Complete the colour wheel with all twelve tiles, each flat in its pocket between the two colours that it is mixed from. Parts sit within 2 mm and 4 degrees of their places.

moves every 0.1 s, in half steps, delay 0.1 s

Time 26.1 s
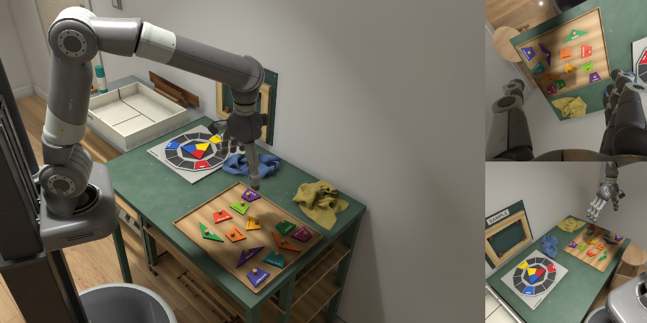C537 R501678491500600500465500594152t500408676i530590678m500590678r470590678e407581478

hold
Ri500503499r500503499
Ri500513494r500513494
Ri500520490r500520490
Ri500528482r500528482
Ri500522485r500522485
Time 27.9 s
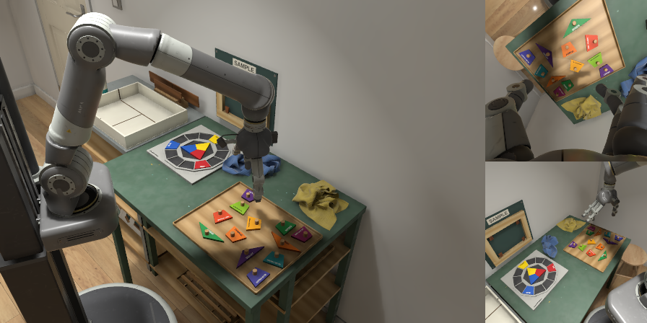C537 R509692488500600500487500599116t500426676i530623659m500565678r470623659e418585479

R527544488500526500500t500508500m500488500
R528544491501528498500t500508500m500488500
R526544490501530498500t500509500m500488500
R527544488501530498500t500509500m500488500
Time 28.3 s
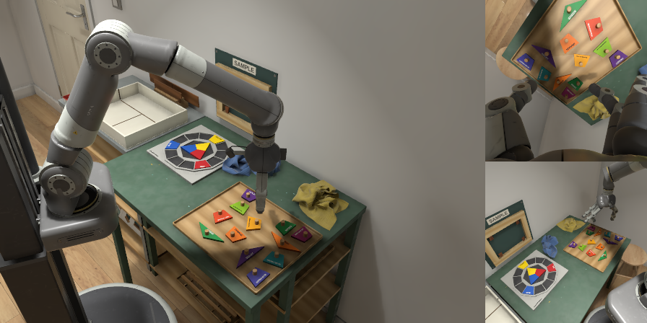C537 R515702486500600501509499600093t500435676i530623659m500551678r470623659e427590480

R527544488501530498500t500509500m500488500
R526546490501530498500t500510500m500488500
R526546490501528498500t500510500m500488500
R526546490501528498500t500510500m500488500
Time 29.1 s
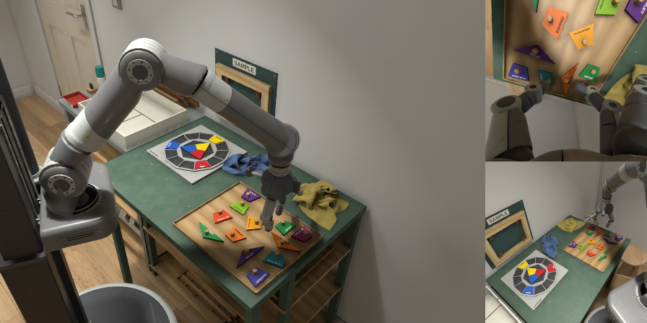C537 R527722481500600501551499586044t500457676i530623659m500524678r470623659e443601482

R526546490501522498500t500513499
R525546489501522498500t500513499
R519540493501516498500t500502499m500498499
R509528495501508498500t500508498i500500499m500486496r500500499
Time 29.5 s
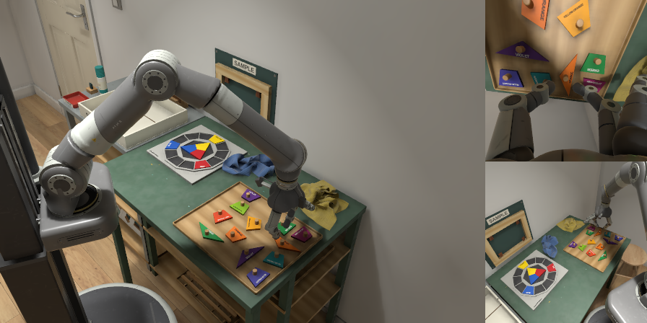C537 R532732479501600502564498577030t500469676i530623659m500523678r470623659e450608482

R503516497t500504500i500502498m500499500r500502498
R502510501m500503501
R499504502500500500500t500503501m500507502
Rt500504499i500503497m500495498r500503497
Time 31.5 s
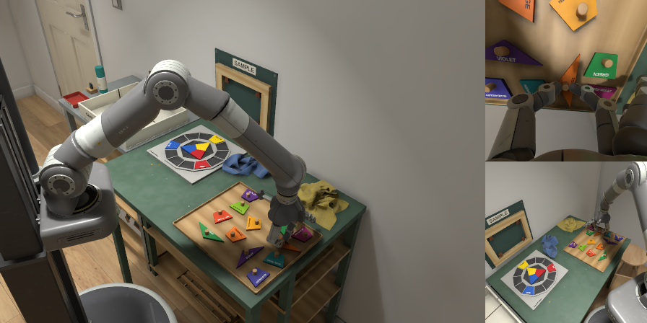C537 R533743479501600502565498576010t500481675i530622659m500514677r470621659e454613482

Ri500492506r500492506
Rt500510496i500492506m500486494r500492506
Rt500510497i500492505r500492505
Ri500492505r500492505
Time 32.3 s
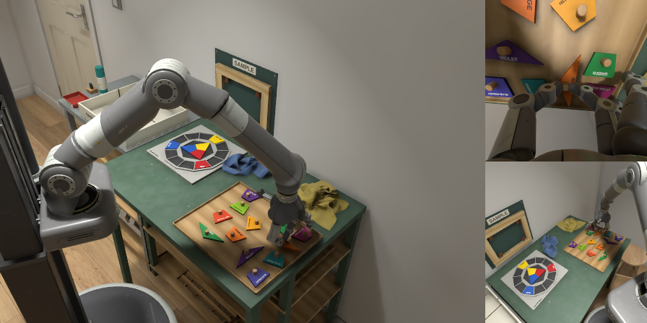C537 R533739479501600502564498577008t500482675i530603672m500514677r470603672e453611482

R486436526500480500500
R470430552500472500500i500494503r500494503
R458440578500464500500
R446458599499456502500
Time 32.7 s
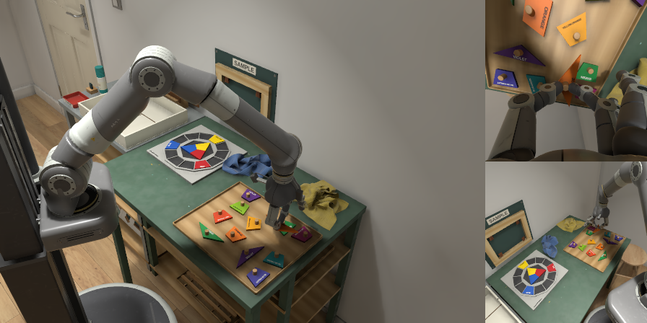C537 R527725490502600502547497588008t500482675i530596675m500514677r470596675e444602484

R440478609499452502500
R437488614500448500500
R437496614500446500500e469484534
R440500613499444502500
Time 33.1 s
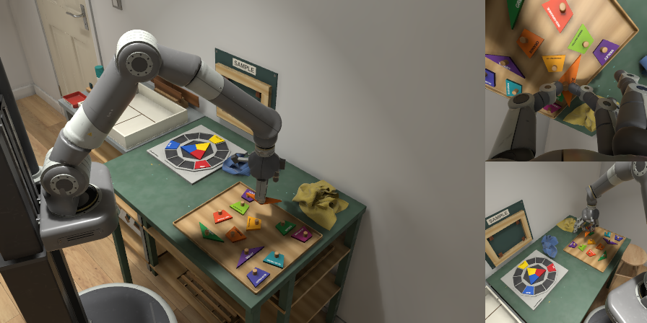C537 R514722514501600502509498600008t500482675i530595676m500514677r470595676e435596491

R440500613499442502500
R438500612502442501500
R437500614502442501500
R437500614500442500500
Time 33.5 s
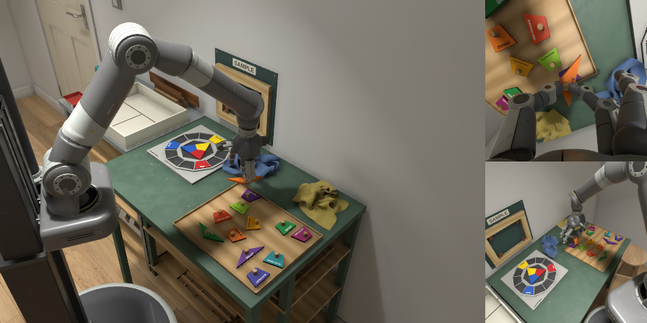C537 R500722539499600502465498594008t500482675i530595676m500514677r470595676e431595497

R437500614500442500500
R438500612502442501500
R438500612502444501500
R438500612502444501500
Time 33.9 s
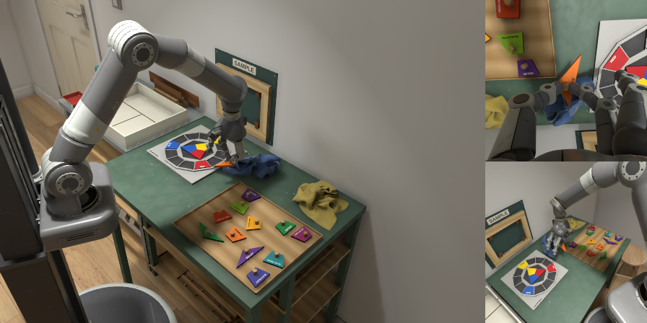C537 R488722561499600501432498573008t500482675i530595676m500514677r470595676e431597503

R437500614502448501500
R438502612500450500500
R441516611500454500500
R442534608502456501500
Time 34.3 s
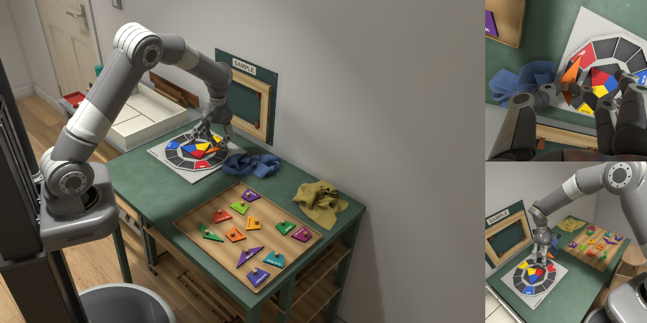C537 R475723587498600501408498540008t500482675i530595676m500514677r470595676e431601513

R455548580502464501500
R475554546502476501500
R491546516503488499500e505524527
R499532502503496499500
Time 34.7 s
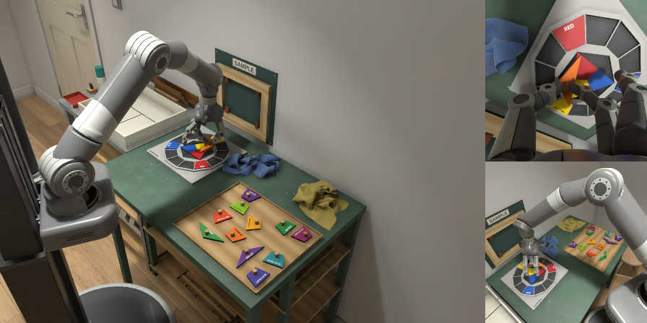C537 R466733602497600500402497518008t500482675i530595676m500514677r470595676e434611525

R500518500
R501510498500500500500
hold
R500500500
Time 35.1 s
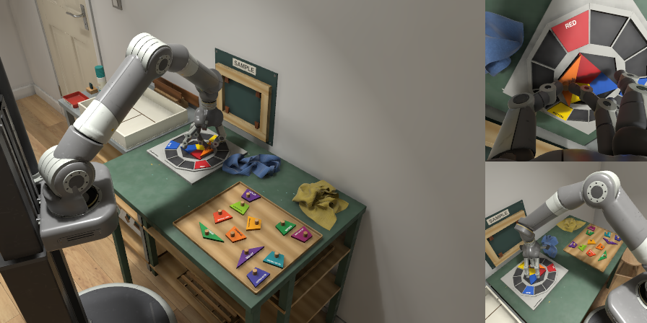C537 R466737602497600500401497516008t500482675i530595676m500514677r470595676e434613527

hold
hold
hold
R502502501500498500500
R503506499
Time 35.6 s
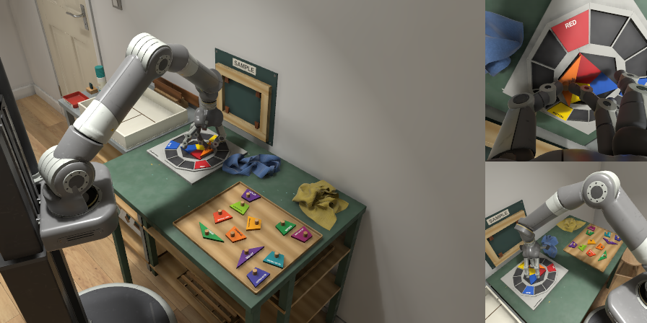C537 R467737602498600500401498516008t500482675i530595676m500514677r470595676e434613527

R503508499
R500510500
R500510500
R500512500t500507497m500489496
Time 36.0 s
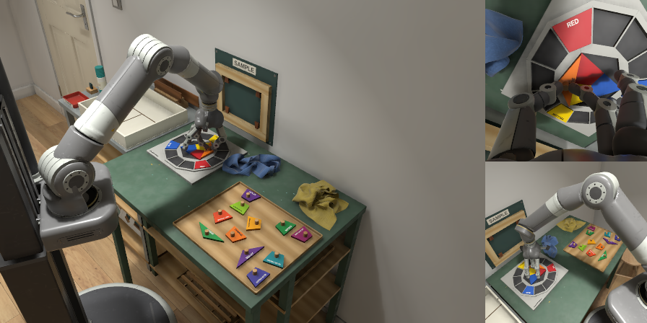C537 R467739602498600500401497516008t500482675i530595676m500514677r470595676e435614528

R500508500t500502499m500496499
R501506498t500499500m500501500
Rt500498500m500502500
R500502500t500497500m500503500
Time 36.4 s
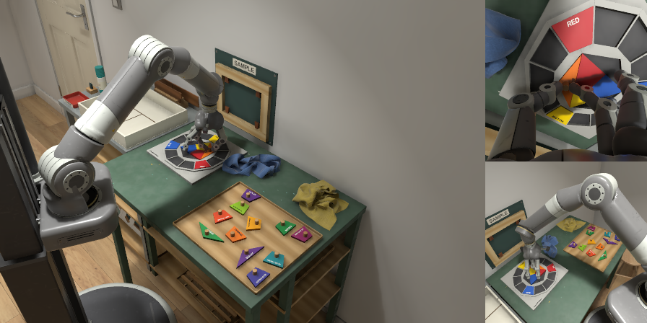C537 R467741602498600500401498516011t500481675i530595676m500515677r470595676e435615528

Rt500496500m500503500
R500500500
Rm500503500
R500498500
R500486500
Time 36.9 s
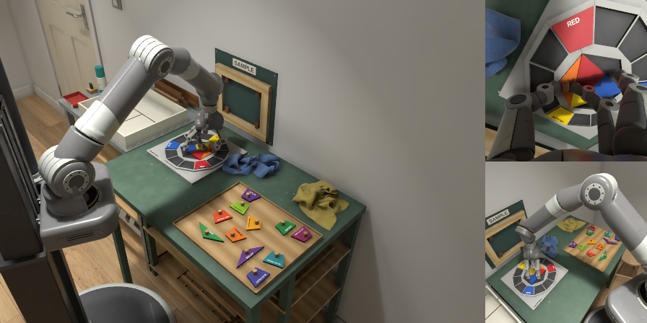C537 R467741602497600500401497516018t500477675i530595676m500519677r470595676e435615528

R502472496t500499500i500512494m500502500r500512494
R506460481500504500500i500517491m500502501r500517491
R516456461500510500500t500499500i500517490m500502501r500517490
R531466433500518500500i500516489r500516489
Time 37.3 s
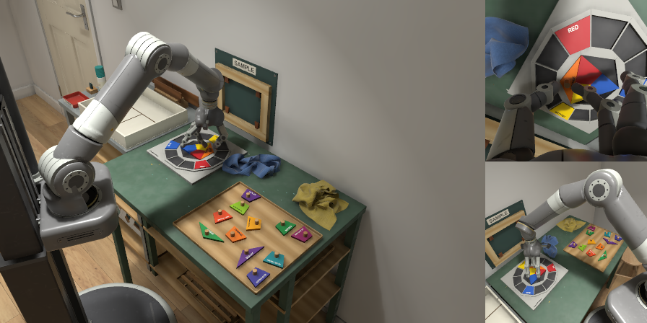C537 R468733598498600500402498519021t500476675i530610668m500521678r470610668e433609523

R541484409500522500500t500499500i500513490r500513490
R545496400499524502500i500510492m500501500r500510492
R544498399499528502500i500506495r500506495
R545500397500530500500
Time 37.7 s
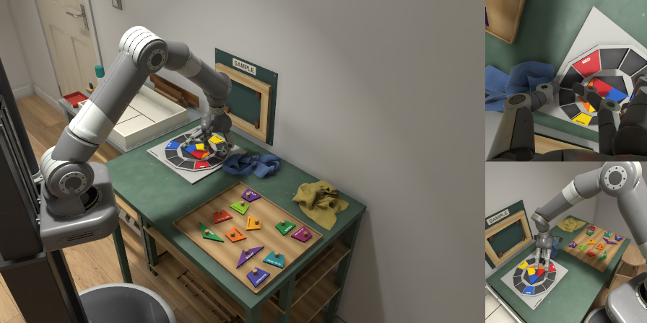C537 R478731577497600501407497537023t500476675i530623658m500522678r470623658e434602511

R545500397498528499500
R545500400498528499500r500501499
R545500400500530500500
R544500399500530500500
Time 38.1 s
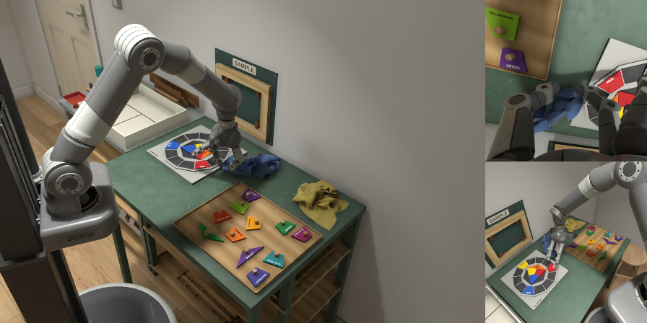C537 R487731554498600502418498557023t500476675i530624657m500522678r470624657e434598501

R545498397498528499500
R545500400498526499500
R542504403499524502500
R535512417499520502500
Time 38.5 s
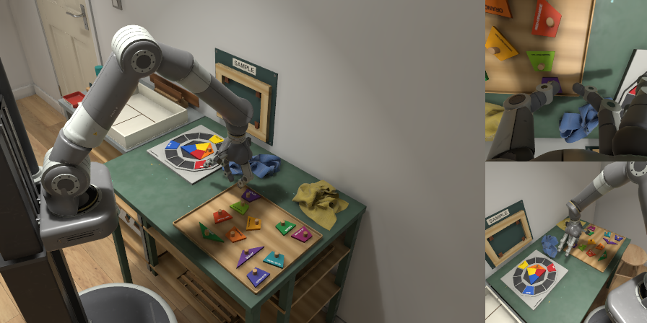C537 R497731532498600502431498573023t500476675i530624657m500522678r470624657e435597492

R527520440500514500500
R515522467
R506520487498504499500
R501514498498502499500
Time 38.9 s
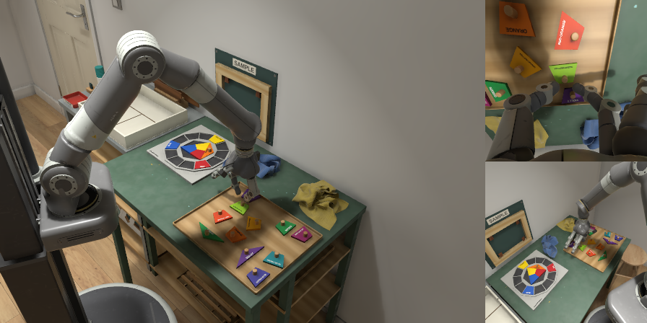C537 R501736523498600502437497578023t500476675i530624657m500522678r470624657e438598489

R500508500
R500504500
hold
hold
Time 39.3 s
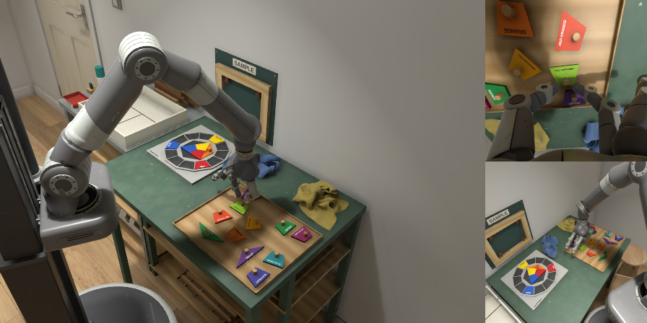C537 R501737523499600501437498578023t500476675i530624657m500522678r470624657e439599489

hold
R500510500t500499500
R499520502t500502500i500499501m500496499r500499502e508508510
R499522502i500501500m500497500r500501500e508510510
R500518500i500500501m500497499r500499501e508508506
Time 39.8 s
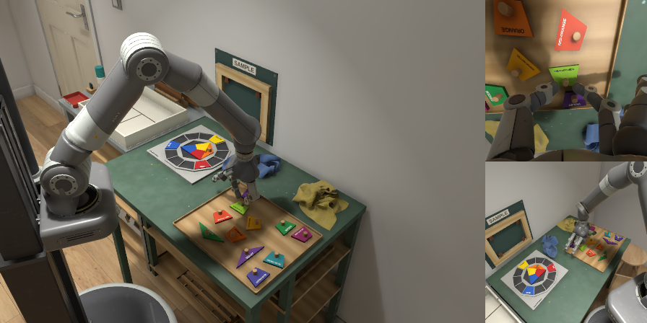C537 R501739523499600501437498578023t500475675i530624657m500522678r470625657e440600490

R501512498t500505499i500495504m500492498r500495504
R500508500t500504501i500500499m500497501r500499500
R500506500i500501498m500498501r500504497
Rt500503501m500499502
